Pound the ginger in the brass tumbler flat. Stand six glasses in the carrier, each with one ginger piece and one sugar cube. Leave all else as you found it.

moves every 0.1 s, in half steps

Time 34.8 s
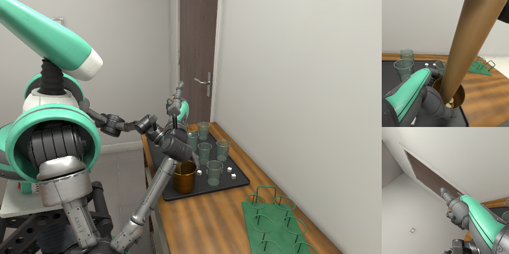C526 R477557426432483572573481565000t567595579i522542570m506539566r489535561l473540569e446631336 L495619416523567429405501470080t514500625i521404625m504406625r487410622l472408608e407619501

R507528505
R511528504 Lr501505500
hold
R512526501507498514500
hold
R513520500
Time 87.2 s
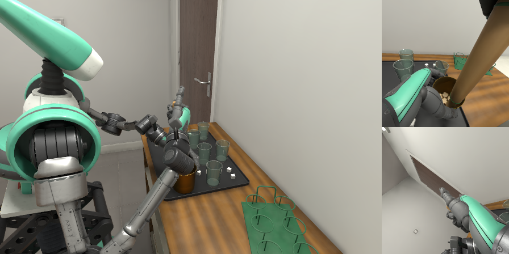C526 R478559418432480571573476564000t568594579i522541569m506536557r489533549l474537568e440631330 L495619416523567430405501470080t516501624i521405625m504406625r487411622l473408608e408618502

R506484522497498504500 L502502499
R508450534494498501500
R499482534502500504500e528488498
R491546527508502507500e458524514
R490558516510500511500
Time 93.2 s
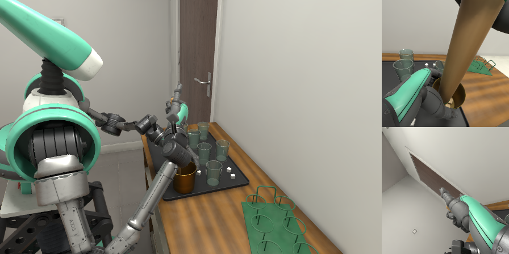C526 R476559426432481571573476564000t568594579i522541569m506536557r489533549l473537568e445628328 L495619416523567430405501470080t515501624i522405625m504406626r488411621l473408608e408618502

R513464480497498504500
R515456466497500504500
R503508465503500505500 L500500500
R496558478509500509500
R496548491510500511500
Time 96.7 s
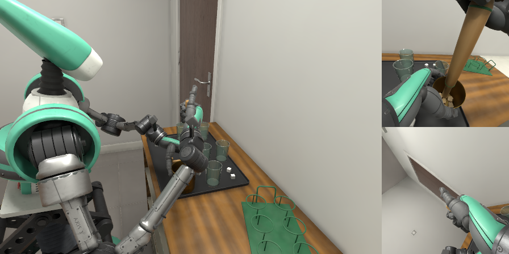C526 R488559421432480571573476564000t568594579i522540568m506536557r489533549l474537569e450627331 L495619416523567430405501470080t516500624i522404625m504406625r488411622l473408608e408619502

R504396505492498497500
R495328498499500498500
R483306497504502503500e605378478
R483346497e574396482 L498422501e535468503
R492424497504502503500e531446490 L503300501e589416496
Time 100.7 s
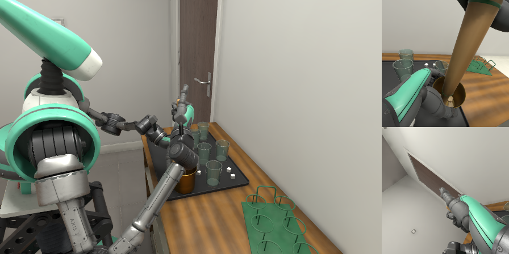C526 R481559423432481571573478565000t567594579i522540568m506536556r488533549l473537568e447627328 L495619416523567429405501470080t516500625i522404625m504406625r488411622l473408608e408618502

R492464470498498501500
R481524471504500505500 Lm500511500r500502500
R485562483509500509500 Lr501500500
R491540495509500509500
R514502502501500506500 Lr500504500
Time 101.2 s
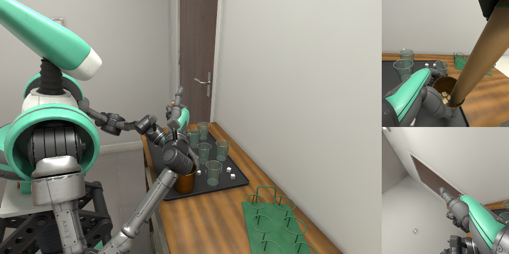C526 R477559418432481571573476564000t568594579i522540568m506536557r489533549l474537569e440629328 L495619416523567430405501469080t516500625i522404625m504406625r488410622l473408608e408618502

R536456500496498502500
R539464494
R524524495504500505500e488510508 Lt501464497r500501500
R511562499507502510500
R503540501510500511500
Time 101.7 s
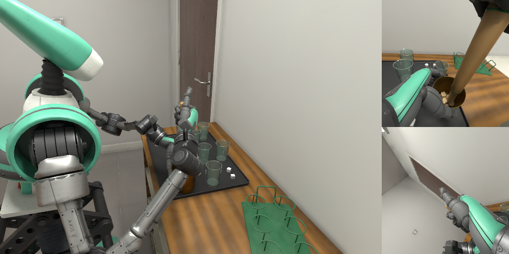C526 R483559417432480571573476564000t568594579i522540568m506536557r489533549l474537568e445628328 L495619416523567430405501469080t516499625i522404625m504405625r488410622l473408608e408618502

R512502512502498508500 Lr501504500
R531456523495498503500 Li498528500m500512499r501506500
R534464524499500503500
R519520520504502505500 Li498526500r500502500
R507556514509502509500 Lm500510500r500499500
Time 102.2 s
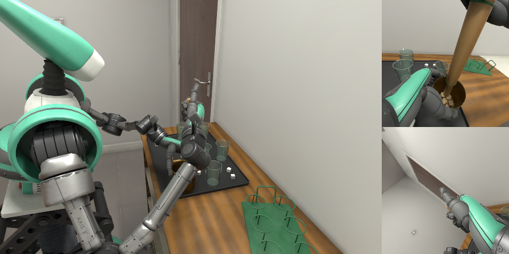C526 R489559421432479570573478564000t567594579i522540568m506536556r488533549l473537568e452626330 L495619416523567430405501470080t516501624i521405625m504406625r488411622l473408608e408618502

R501538506509500509500
R503530505505500511500 Lr500504500
R509528505
hold
hold
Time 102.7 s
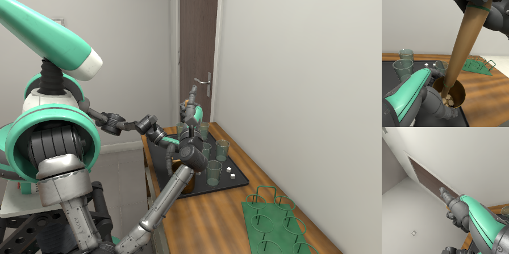C526 R488559422432480571573476564000t568594579i522540568m506536557r489533549l474537569e449627331 L495619416523567430405501470080t516500624i521404625m504405625r488411622l473408608e408618502

L504500500
hold
hold
hold
Lm500511499r501503500
L505500502
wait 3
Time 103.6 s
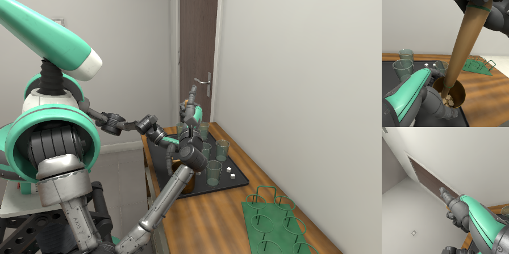C526 R487559422432480571573476564000t568594579i522540568m506536557r489533549l474537569e450628331 L495619416523567430405501470080t516500624i521405625m504406625r488411621l473408608e408618502

R510462502498498505500 L502504499t501477500i500517501m500507500r500502500
R505392502493498499500 L500504500t500495501i500504501m500502500r500501500
R494322496e610398475 Lt500501500i500499500m500499500r500499500l500499500
R481300494504500505500e606374475 Lt499500500i499498500m500498500r500498500l500498499
R481350494 Lt499500500i499498500m500497500r500497500l500498499
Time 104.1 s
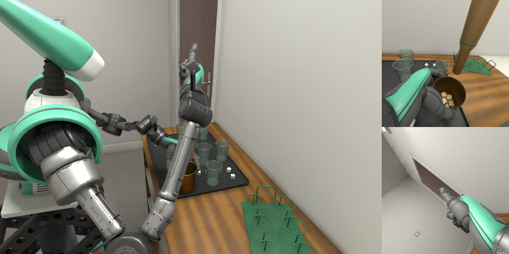C526 R487529422431482570572478566000t567595579i522540568m506536556r488533549l473537568e470608327 L495619416523567430405500470085t516503624i521403625m504404625r488410621l473408608e408619502

R491430495504502503500 Lt499501500i499498500m500497500r500497500l500497499
L497494508t500506500i500498501m500494500r500491500l499491496
L495480518503500501500t500509499i500493499m500491500r500485500l499487494
L493464528513500505500i500493498
L493452532526500507500i500496499
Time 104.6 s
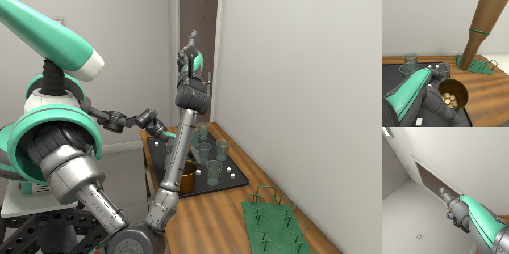C526 R486520421432480570573478565000t567595579i522540568m506536556r488533549l473537568e473603326 L494616419522570432405500470096t515511623i521394624m504395625r488395622l472397603e409616504

L496446533534500510500
L497446530537500511500i500501501
L497462521529500508500
R500500500499500498500 L498484510
hold
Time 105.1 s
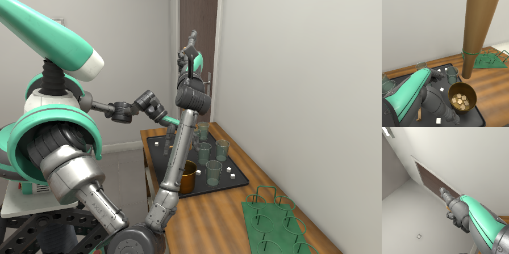C526 R486520421432480570573478565000t567595579i522540568m506536556r488533549l473537568e473603326 L493606426516586451405500470096t515512623i521396625m504394625r488393622l472396602e419604505

L500500500
hold
hold
hold
L501502497
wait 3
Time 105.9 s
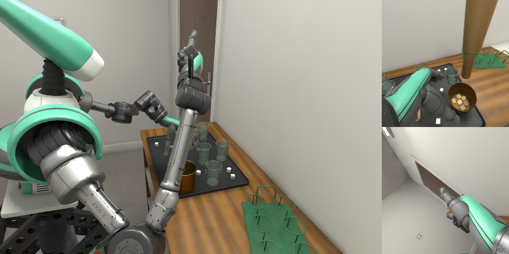C526 R486520421432480570573478565000t567595579i522540568m506536556r488533549l473537568e473603326 L494606426516586451405500470096t515512623i521396625m504394625r488393622l472396602e419604505

L498492496488500497500t500496501i500504501m500504500r500504500l500503502e488506508
L499482494472500493500t500491502i500509501m500509500r500510500l500507504e476518510
L498478492466500490500t500487501i500510500m500512500r500512500l500509505
R498502501 L500478491465500488500t500487500m500512500r500512500l500510504
R496522502i500500497 L499480489466500490500t499490500i500502498m500512500r500512500l500510503
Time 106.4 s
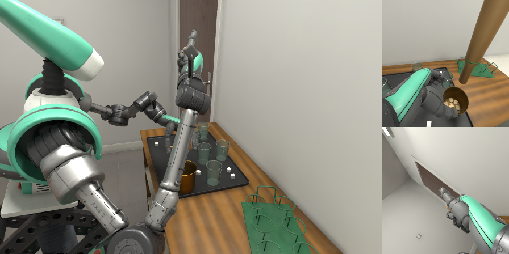C526 R486521421432480570573478565000t567595579i522540568m506536556r488533549l473537568e473603326 L494601423521572434405500470076t516498625i521409626m504407625r488407622l472406607e413609506

R495542503 L502480490466500490500t499490500i500506499m500512500r500512500l500509502
R495554503 L501480488466500490500t500488500i500510500m500512500r500512500l500508501
R494554501 L499480489466500490500t500490500i500511500m500505500r500505500l500506500
R492554502 L499480489466500490500t500497500i500505500m500505500r500504500l500505500
R493554504 L501480488466500490500t500498500i500505500l500504500
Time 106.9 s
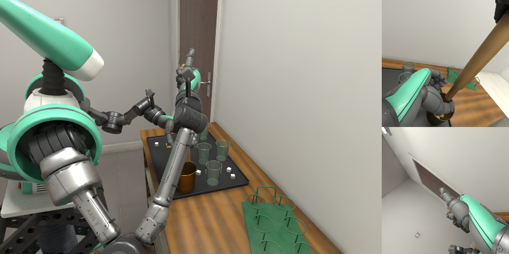C526 R485534422432480571573478564000t567595579i522540568m506536556r488533549l473537568e465613326 L494595420527547416405500470049t515484625i521420626m504421625r488421622l472419609e406618504

R493554504498500501500 L501480488464500491500i500502500m500502500
R495554503 L501482488466500490500t501489498i500506499m500503499e473530482
R495554503 L501480488465500488500t500498500i500502500m500501500e474530479
R495550503 L500480487465500488500t500502500e476530474
R496530502 L500482487466500490500
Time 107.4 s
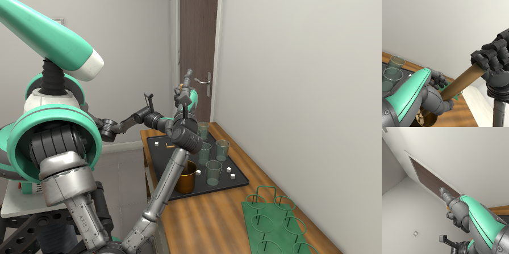C526 R483548423432480571574479564000t567595579i522540568m506536556r488533549l473537568e455622328 L495589416530516406405500470042t515481624i521424626m504424625r488422622l472421609e399626499

R498510501 L501482488469500491500t500498500i500503500m500503500r500503500l500503500
L501488493479500494500t500495500i500506500m500505500r500505500l500505500
L501498497m500505500r500505500l500505500
Lt500496500i500506500m500505500r500505500l500505500
Lt500496500i500506500m500505500r500505500l500505500
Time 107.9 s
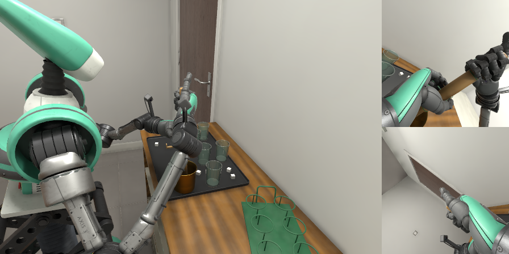C526 R483550423432480571573479564000t567595579i522540568m506536556r488533549l473537568e454623328 L495587415530500405405500470032t515477624i521430626m504430625r488428622l472427609e397630494

Lt500496500i500506500m500505500r500505500l500505500
Lt500496500i500501500m500505500r500505500l500505500
Lt500495499i500504499m500501499r500507500l500506500
Lt501485496i500509497m500502498r500502499
Lt502476493i500513496m500505498r500504499
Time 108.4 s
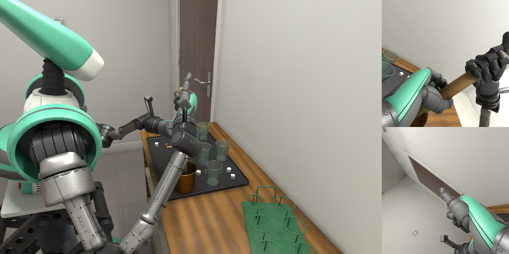C526 R483550423432480571574479564000t567595579i522540568m506536556r488533549l473537568e454623328 L495587415530501405405500470026t515475624i521435625m504433625r488434622l472436609e397630494

Lt502475492i500513496m500506498
Lt502475492i500514496m500507498r500504499l501502500
hold
L498498501
L496498502
hold
L498498501
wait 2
Lt501487497i499507498m500503499r500502499l500501500
Lt501500500i500501500m500501500r500501500l501500500
Lt500501500i500499500m500499500r500499500l500499500
Lt500501500i500498500m500498500r500498500l500498500
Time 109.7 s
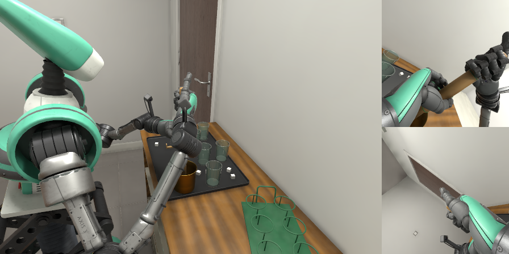C526 R483549423432480571574479564000t567595579i522540568m506536556r488533549l473537568e454623328 L495587415530501405405500470028t515476625i521433626m504433625r487432622l473435610e396630494

Lt500501500i500498500m500498500r500497500l500497500
Lt500502500i500498500m500497500r500497500l500497500
Lt500504500i500494500m500495500r500496500l500491500
Lt500503500i500495499
Lt500501500m500499500
Li500500499
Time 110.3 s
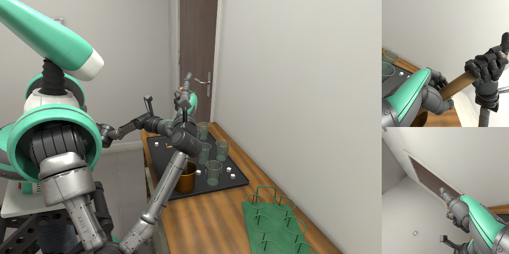C526 R483550423432480571573479564000t567595579i522540568m506536556r488533549l473537568e454623328 L495586415530501405405500470037t515479625i521427625m504427625r487427622l472425610e396630494

L499500503i500501500
L496500506
L495498507t500494500i500503501m500505500r500506500l500504500
Li500504500
Lt500495500i500505500m500502500r500506500l500504500
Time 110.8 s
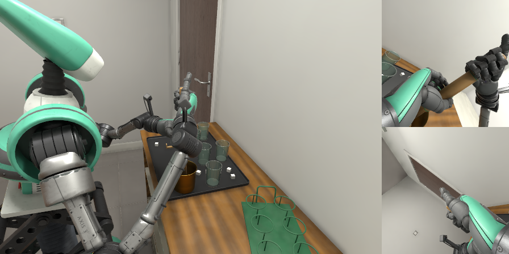C526 R483549423432480571573479564000t567595579i522540568m506536556r488533549l473537568e454623328 L494586416530501405405500470029t515475625i521430625m504431626r487431622l472429610e396630495

L500500500t499500500i500505500m500499500r500500499l500505500
Lt500495499i500502500m500503499r500502499l500506500
Lt501485496i499506498m500505498r500503499
Lt502476493i499511497m500508498
Lt502474491i499512496r501504499
Li500513496m501508497
Lm501509497
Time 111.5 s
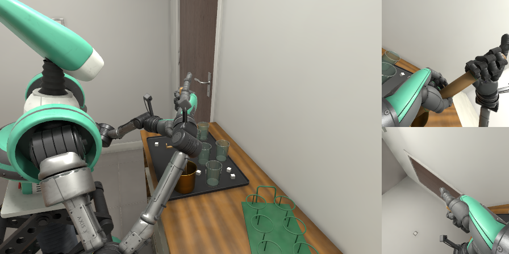C526 R483550423432480571574479564000t567595579i522540568m506536556r488533549l473537568e454623328 L494586416530501405405500470026t515473624i521432625m504431626r487431622l472435610e396630495

hold
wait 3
Ri500501500m499501502r500501502l499501499
Ri500507510m499506518r500504520l499505502
Ri500516517m499519531r500517535l498513508
Ri500518518m500523533r500522534l498514508
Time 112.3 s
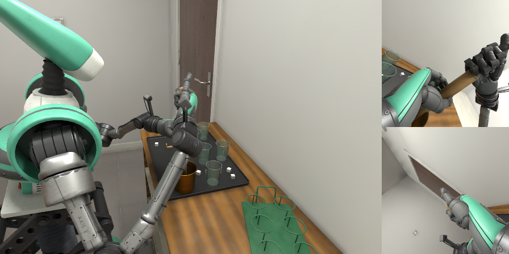C526 R483550423432480571573478565000t565596580i522551583m502546581r489542577l471546575e454623328 L494586416530501405405500470026t516472624i521432625m504431626r488431622l472435610e396629496

Ri500515512m503523523r499523522l498511506
Ri500508507m501513510r499511509
Ri500503502l500501501
Ri500500501
R500492500i500509507m500511510r500510509l499508509
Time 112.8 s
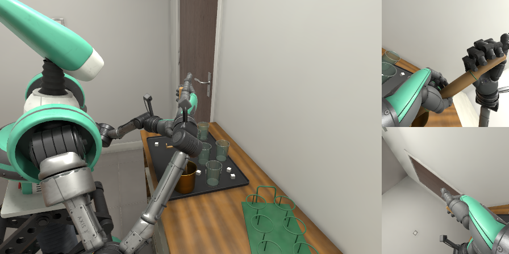C526 R483549423432480571573478565000t564596580i522562593m505563597r487558592l470553580e455623328 L494586416530501405405500470026t515472624i521432625m504431626r488431622l472435610e396630495

R504476498i501515511m500517512r500516512l498514512
R505456497l498513509
R505438497i501510505m500511505r499511505l499508503
R504422498m500506503r499507503e552446488
R501410497e557434485
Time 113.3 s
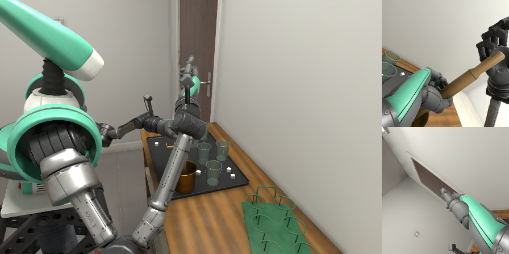C526 R484534422432481571573479565000t564596580i523580604m505583611r487578605l468569591e464615327 L495586416530501405405500470026t516472624i521432625m504432626r488431622l472435610e396630495

R506416481r500501501e543442488
R517438454501500502500e520466490
R528460429
R534480414
R528490431
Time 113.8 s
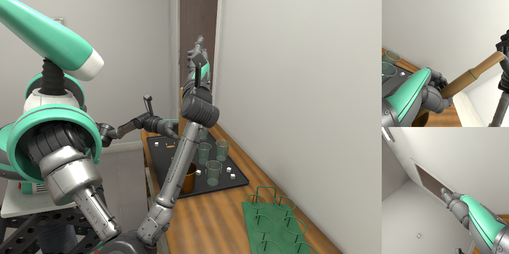C526 R491522407432480571574479564000t564596580i523580604m505584611r487578606l468569591e469607324 L494587416530501405405500470026t516472624i521432625m504432626r488431622l472435610e396630495

R514498464
hold
hold
hold
R512514501487502491500 L502454499
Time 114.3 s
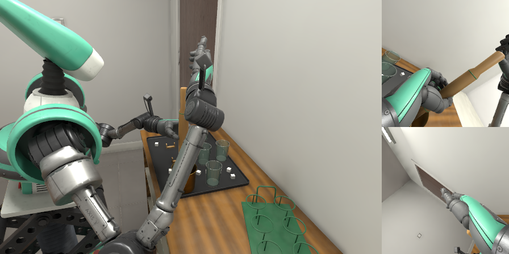C526 R492522405432481571573479565000t564596580i523580604m505584611r487578606l468569591e468608324 L495586416530501405405500470026t516472624i521432625m504432626r488431622l472435610e396630495

R525530501474504484500 L504414503503500501500
R531538500470506479500 L500420518512500503500
R531538500470506479500 L495458536525498506500
R530538503467506478500 L489492550535498507500
R529536504467506478500 L486514554537498508500
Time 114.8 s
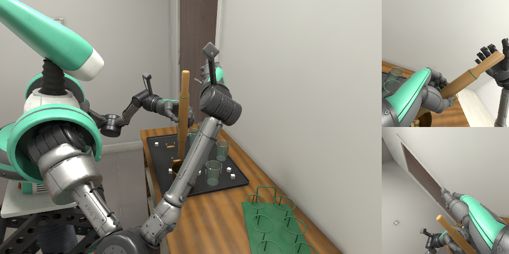C526 R500534405435514575573483566000t564596580i523580604m505584611r487578606l468569591e471599320 L493574424531520407405501469026t516472624i521432625m504432625r488432622l472435610e405620502

R529536504470506479500 L486524554537498508500e489452563
R530538501470504479500 L485528552537498508500
R530538501468504480500 L485528552538500510500
R529538504467506478500 L487526551538500510500
R529536504469506477500 L487526551539498508500
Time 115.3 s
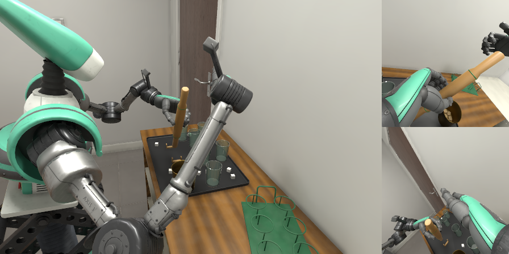C526 R508545406444546569573489567000t564596580i523580604m505584611r487578606l468569591e473588316 L489582438528553420405504469026t516472624i521432625m504432625r488432622l472435610e401609516

R529538504470506479500 L486528549539498508500
R529538504470506479500 L486528549538498510500
R529538504469506477500 L486528549538500510500
R529538504469506477500 L486528549537500508500
R527538505468506480500 L488530548537498508500
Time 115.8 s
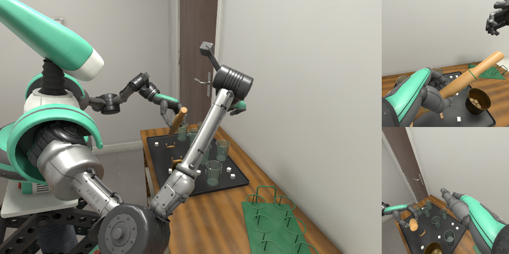C526 R517557406459573554575493566000t564596580i523580604m505584611r487578606l468569591e476582318 L485591452524579443405507469026t516472624i521432625m504432625r488432622l472435610e398600523

R528538507468506480500 L489534546538498510500
R528538507470506479500 L489538541538498510500
R528540507469506477500 L490542538537498508500
R527540505469504477500 L492548533539500508500
R525540506470504479500 L493556528539500508500
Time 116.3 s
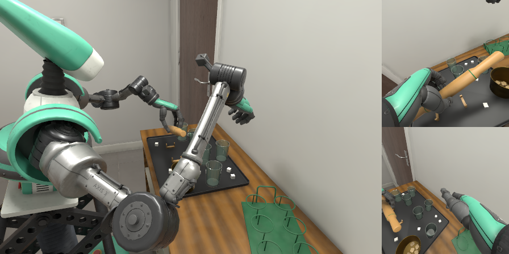C526 R525568407477592532577497564000t564596580i523580604m505584611r487578606l468569591e480580322 L483604463517595475405509471026t516472624i521432625m504432625r488432622l472435610e397595526

R528540507470506479500 L494566523537498508500e508494498
R528542507469506477500 L496576515537498508500e514500493
R528542507469506477500 L500582509537498508500
R526542507470506479500 L502578504528498507500
R525538506471504481500 L503568501518500505500
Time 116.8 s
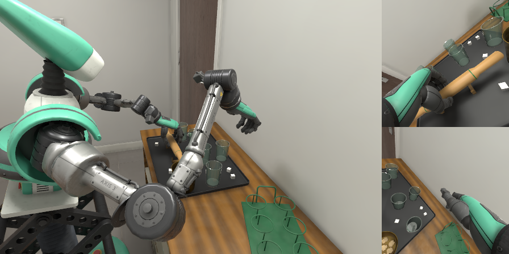C526 R533580408496600506580500560000t564596580i523580604m505584611r487578606l468569591e484580328 L482624468510599504405510472026t516472624i521432625m504432625r488432622l472435610e400597524

R515524504480502487500 L503550501
L501534502503500501500t500482495i500510498m500507498r500502500
L500518500t500494498i500504499m500502499r500501500
L500506500t500501500i500499500m500499500r500499500l500499500
Lt500501500i500499500m500499500r500499500l500498500
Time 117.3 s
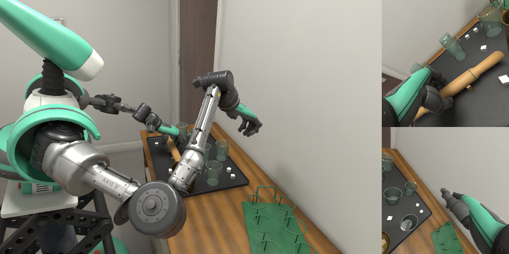C526 R534582408500600500580500559000t564596580i523580604m505584611r487578606l468569591e485580329 L483630468509599507404510472029t516474624i521430625m504431625r488431622l472434610e400600523

Lt500501500i500498500m500498500r500498500l500497500
Lt500502500i500498500m500497500r500497500l500497500
Lt500507500i500494500m500495500r500494500l500493500
Lt500508500i500494500m500495500r500494500l500489500
L499498498t499506500i500497500
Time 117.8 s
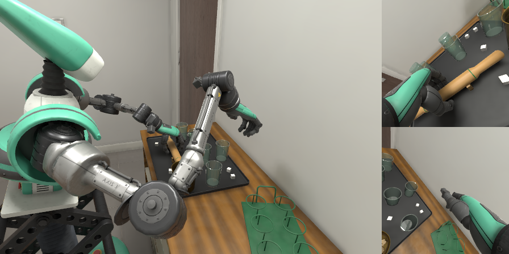C526 R535582408500600500580500559000t564596580i523580604m505584611r487578606l468569591e485580329 L483631468509599506404510472042t516482624i522424625m504425626r488424622l472424610e400600523

hold
hold
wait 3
L489464523500498500500
L478432551498496501500e471460532
L469426578498494501500
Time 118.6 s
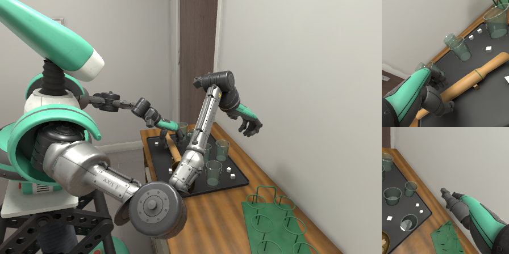C526 R535582408500600500580500559000t564596580i523580604m505584611r487578606l468569591e485580329 L480624473509599506405510471044t515483624i522424625m504424626r488423622l472421610e397596526

L462442592497492504500
L459454598497490504500
L459458598497490504500t500502500i499497500m500497500r500497500l500497500
L459460598497492504500t500508500i499491500m500492500r500492500l501493500
L460460600497492504500t500513500i500486500m500487500r500487500l501490499
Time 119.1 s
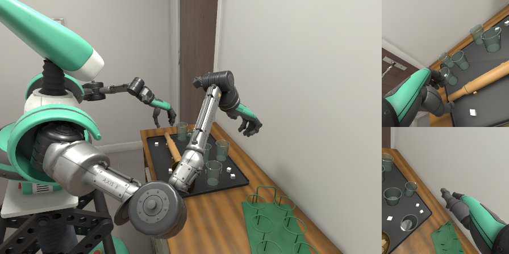C526 R535582408500600500580500559000t564596580i523580604m505584611r487578606l468569591e485580329 L470611498506600504407507464050t515486624i521420625m504420626r488420622l472417610e376586534

L458460601499490503500t500516500i500484500m500484500r500484500l501488498e411450510
L458460601499490503500t500517500i500484500m500483500r500485499l500488496
L458458601497490504500t500516499i500488500m500483500r500487500l499486494
L460462600497492504500r500492500
L460460600499492503500t500505499i500495499r500494500
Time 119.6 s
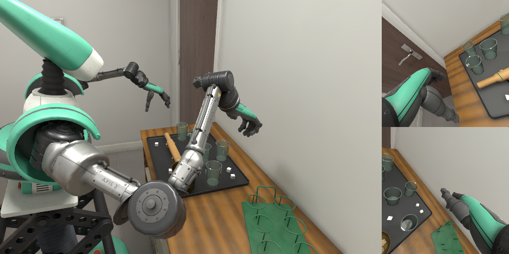C526 R535582408500600500580500559000t564596580i523580604m505584611r487578606l468569591e484580329 L458600524503600502410504456096t515511623i521398625m504395626r487397622l472398604e355574535

L458460601499490503500r500496500
L458458601497490504500
L460460600497490504500
L460460600499492503500
L461462593499492503500
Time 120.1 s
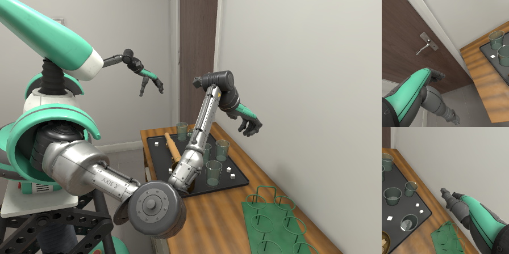C526 R535582408500600500580500559000t564596580i523580604m505584611r487578606l468569591e484580329 L447590550500600500414500449096t515512623i521396625m504393626r487393622l472397603e345568532

L473476560
L490492520500498500500
hold
hold
hold
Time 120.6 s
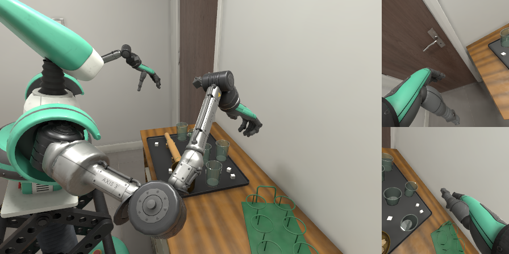C526 R535582408500600500580500559000t564596580i523580604m505584611r487578606l468569591e484580329 L443587557500600500415500447096t515512623i521396625m504393626r487393622l472397603e344567532

L500500500
L501500502
hold
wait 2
Rt502497502i500501503
Rt512478515i500506512m500503504r500496499l500499500
